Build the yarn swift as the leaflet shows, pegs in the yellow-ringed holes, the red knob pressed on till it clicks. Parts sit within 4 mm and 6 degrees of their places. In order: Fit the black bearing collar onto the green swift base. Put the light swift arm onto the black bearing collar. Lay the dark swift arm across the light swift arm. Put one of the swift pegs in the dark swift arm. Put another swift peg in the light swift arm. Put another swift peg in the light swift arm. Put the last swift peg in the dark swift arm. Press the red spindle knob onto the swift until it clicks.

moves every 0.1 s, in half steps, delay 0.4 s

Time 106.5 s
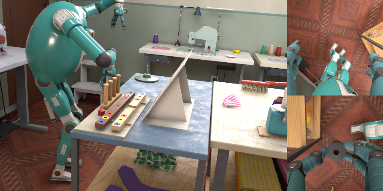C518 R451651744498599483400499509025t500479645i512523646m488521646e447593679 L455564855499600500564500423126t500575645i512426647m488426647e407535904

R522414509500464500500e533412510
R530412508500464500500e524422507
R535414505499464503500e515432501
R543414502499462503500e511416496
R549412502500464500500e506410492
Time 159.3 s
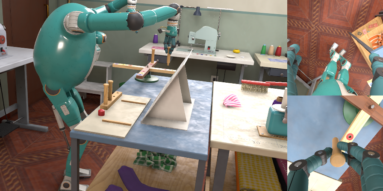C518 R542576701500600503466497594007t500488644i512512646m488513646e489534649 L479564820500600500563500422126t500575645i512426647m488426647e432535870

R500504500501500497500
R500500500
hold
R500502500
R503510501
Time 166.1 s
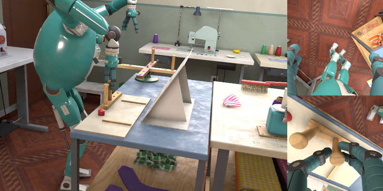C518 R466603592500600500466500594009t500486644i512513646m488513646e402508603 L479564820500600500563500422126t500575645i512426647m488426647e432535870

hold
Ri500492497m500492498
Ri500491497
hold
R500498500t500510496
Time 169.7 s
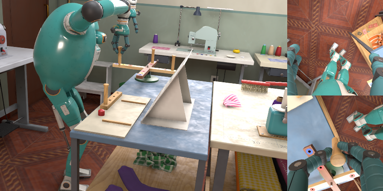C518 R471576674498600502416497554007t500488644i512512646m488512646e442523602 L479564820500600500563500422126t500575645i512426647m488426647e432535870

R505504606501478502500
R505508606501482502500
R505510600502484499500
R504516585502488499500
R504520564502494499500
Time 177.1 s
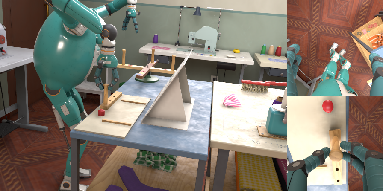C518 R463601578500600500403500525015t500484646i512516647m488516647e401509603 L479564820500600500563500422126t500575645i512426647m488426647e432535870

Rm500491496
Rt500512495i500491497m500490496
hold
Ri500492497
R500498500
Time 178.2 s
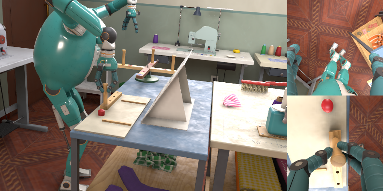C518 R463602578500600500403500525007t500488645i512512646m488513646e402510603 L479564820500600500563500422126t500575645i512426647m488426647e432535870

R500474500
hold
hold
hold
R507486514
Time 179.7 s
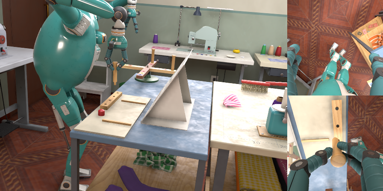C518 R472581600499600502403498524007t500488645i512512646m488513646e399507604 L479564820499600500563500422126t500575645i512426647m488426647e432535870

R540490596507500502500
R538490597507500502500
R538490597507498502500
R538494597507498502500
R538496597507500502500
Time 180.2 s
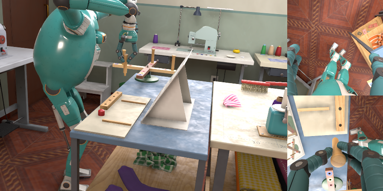C518 R482577627497600507403496523007t500488645i512512646m488513646e411512601 L479564820499600500563500422126t500575645i512426647m488426647e432535870

R538498597505500502500
R540500596504500501500e596536526
R538504597504500501500e590528532
R537508593504498501500
R530516580
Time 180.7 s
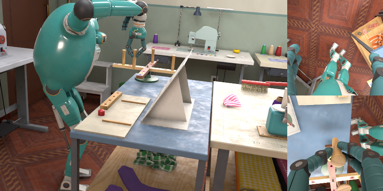C518 R493575653495599513403493522007t500488645i512512646m488513646e434522600 L479564820500600500563500422126t500575645i512426647m488426647e432535870

R523522560502500499500
R512524534
R505522513
R501514504
R500506500
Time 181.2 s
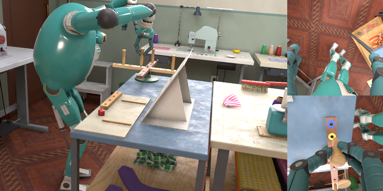C518 R502578677494599516403491521007t500488645i512512646m488513646e458530609 L479564820499600500563500422126t500575645i512426647m488426647e432535870

hold
hold
R501502502491500499500
R501504504483500500500
R499504504480500498500
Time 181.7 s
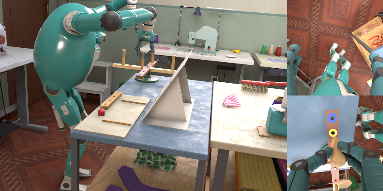C518 R504582681495599516403491521007t500488645i512512646m488513646e462533612 L479564820500600500563500422126t500575645i512426647m488426647e431535870

R499504503482500498500
R500506500489500498500
R501508497
R499510496498500501500
R499510498
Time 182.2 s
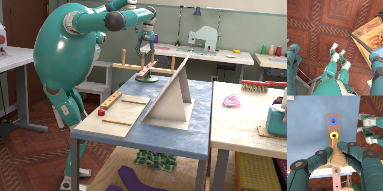C518 R504582681495600507403494522007t500488645i512512646m488513646e466533615 L479564820499600500563500422126t500575645i512426647m488426647e431535870

R500510500
R500510500
R500512500
R500514500
R500514500
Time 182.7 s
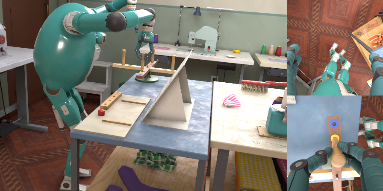C518 R504585680496600501403496523007t500488645i512512646m488513646e468534616 L479564820500600500563500422126t500575645i512426647m488426647e432535870

R500512500
hold
R500502500
hold
hold
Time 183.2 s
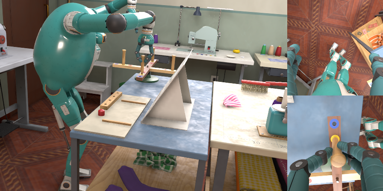C518 R504588680496600501403496523007t500488645i512512646m488513646e468535616 L479564820500600500563500422126t500575645i512426647m488426647e431535870

R500496500
R500490500
R500486500
R500484500
R500484500
R500486500
R500488500
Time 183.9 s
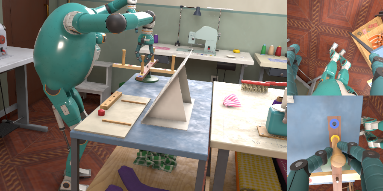C518 R504587680496600501403496522007t500488645i512512646m488513646e468535616 L479564820500600500563500422126t500575645i512426647m488426647e431535870

R500490500
R500494500
hold
hold
R503506501503500501500
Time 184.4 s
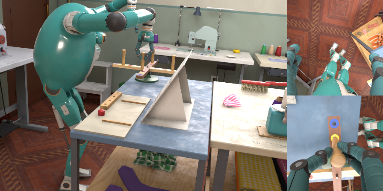C518 R504584680496600501403496523007t500488645i512512646m488513646e468534616 L479564820500600500563500422126t500575645i512426647m488426647e431535870

R503512501t500511496m500489496
R500514500
R500512500
R500510500
R500510500502500499500
R500512500
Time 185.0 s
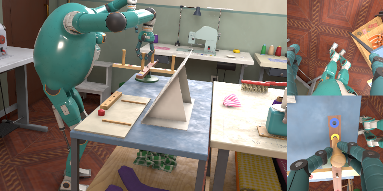C518 R504584681495600502403495523007t500488645i512512646m488513646e468534616 L479564820500600500563500422126t500575645i512426647m488426647e431535870

R500514500
R498514501
R498512501
R500508500
hold
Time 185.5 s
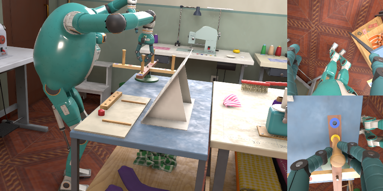C518 R504587681496600503403495522007t500488645i512512646m488513646e467536616 L479564820500600500563500422126t500575645i512426647m488426647e431535870

hold
hold
R500498500t500506498i500496499m500494498
R500496500t500501500i500499500m500499500
R500494500t500498500i500502500m500502500
R500492500t500497500i500503500m500503500
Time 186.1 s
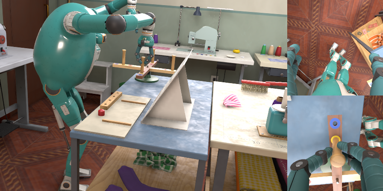C518 R504590681495600503403495522007t500488645i512512646m488513646e467537616 L479564820500600500563500422126t500575645i512426647m488426647e431535870

R500482500t500496499i500504499m500504499
R501468497t500491500i500508500m500508500
R501450496t500484500i500516500m500515500
R495442487t500485500
R483458453i500511500e461468473
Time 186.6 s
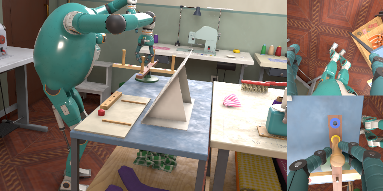C518 R504588681496600503403495522012t500485646i512514646m488515647e467536616 L479564820500600500563500422126t500575645i512426647m488426647e431535870

R471484417
R465500400t500498500m500502500
R466508397
R467512401
R466516402497500499500
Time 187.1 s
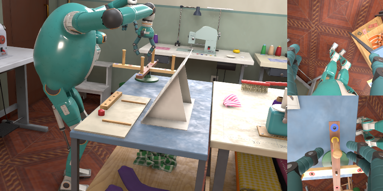C518 R502577676496600503403495522043t500469646i512529646m488529647e463530613 L479564820499600500563500422126t500575645i512426647m488426647e432535870

R466518402
R465518400
R467518399499502498500
R467520401
R468522403
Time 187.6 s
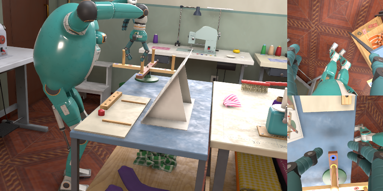C518 R492580646497600502403496522046t500468645i512531646m488531647e437523601 L479564820500600500563500422126t500575645i512426647m488426647e431535870

R466522402497500499500e443478507
R466522402
R466524404499500498500
R466526402
R466526402497502499500
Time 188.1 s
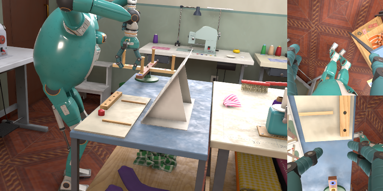C518 R483586619497600502403497523046t500468645i512531646m488531647e415513600 L479564820500600500563500422126t500575645i512426647m488426647e432535870

R466528404
R468530403497500499500
R468530403e498510494
R467532406497500499500e504516492
R468536408
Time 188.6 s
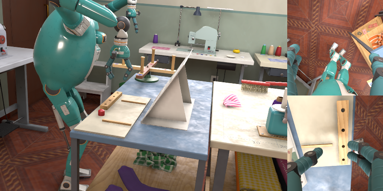C518 R474593592499600501403498524046t500468645i512531646m488531647e405509602 L479564820500600500563500422126t500575645i512426647m488426647e432535870

R469540411
R475538424
R481538445
R487532469
R495526487
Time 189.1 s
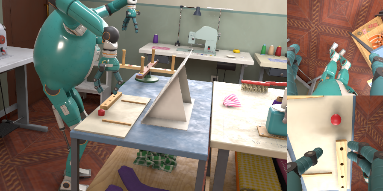C518 R465602566500600501403500524046t500468645i512531646m488531647e406512601 L479564820500600500563500422126t500575645i512426647m488426647e432535870

R499516496
hold
hold
hold
R501516502t500508500i500492500m500492500
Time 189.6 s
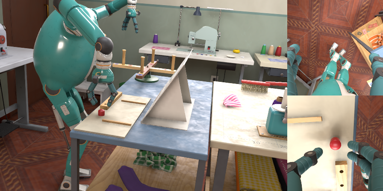C518 R461611556500600500403500524046t500468645i512531646m488531647e412516599 L479564820500600500563500422126t500575645i512426647m488426647e432535870

R501534502t500512500i500489500m500488500
R501538502t500512500i500489500m500488500
R501534502t500502500i500499500m500499500
R500522500t500507498i500494499m500494499
R500512500t500503500i500497500m500497500
Rt500504500i500496500m500495500
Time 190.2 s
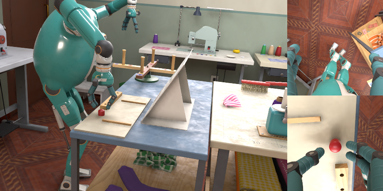C518 R461614556500600500403500524035t500473646i512526646m488526647e414518599 L479564820500600500563500422126t500575645i512426647m488426647e432535870

R500502500t500501500i500500501m500499500
Rt500510496i500493498m500492497
Rt500519491i500486495m500485494
Rt500521491i500485494m500483494
Rm500483494
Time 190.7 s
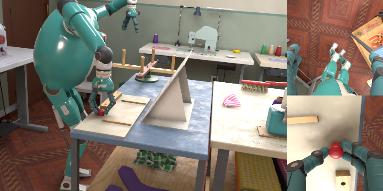C518 R462620556500600500403500524020t500481645i512519646m488519647e416519598 L479564820500600500563500422126t500575645i512426647m488426647e432535870

Rt500517493i500488496m500485495
R498500501t500514494i500490496m500486495
R500488500t500512495i500491497m500488496
R500474500
R500458500
R500448500
R502446499
R502454499
R500472500e484496502
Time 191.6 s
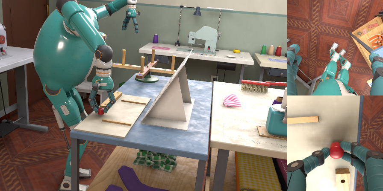C518 R462617556500600500403500524018t500483644i512517646m488519646e415518598 L479564820500600500563500422126t500575645i512426647m488426647e432535870

hold
hold
hold
hold
R505488515
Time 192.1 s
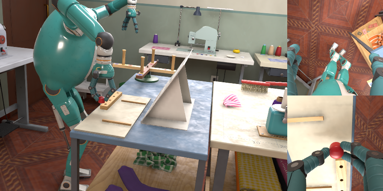C518 R461605556500600500403500524018t500482644i512517646m488519646e410515600 L479564820500600500563500422126t500575645i512426647m488426647e432535870

R511478537
R514474559
R515476579
R517478596
R516480607502500499500
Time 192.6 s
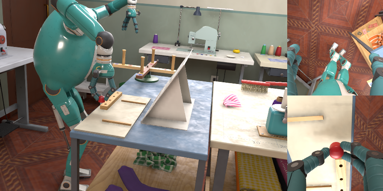C518 R462604557500600500403500524018t500482644i512517646m488519646e409514600 L479564820499600500563500422126t500575645i512426647m488426647e432535870

R513482610e476486510
R509484609t500515494i500490497m500486495e480490509
R509486609t500514495i500491497m500487496e488490508
R507488610e496492506
R507488612t500513495m500488496e503496501
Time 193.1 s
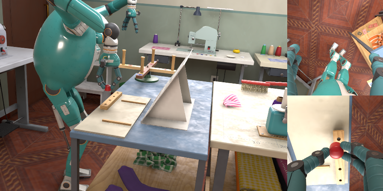C518 R466598580500600499403500524018t500482644i512517646m488519646e402508603 L479564820499600500563500422126t500575645i512426647m488426647e432535870

R507488612t500515494i500490497m500486495e509502497
R507488610t500516493i500489496m500485494e520508491
R507490610t500514494i500491497m500487495
R509490609t500515494i500490497m500486495
R509492611
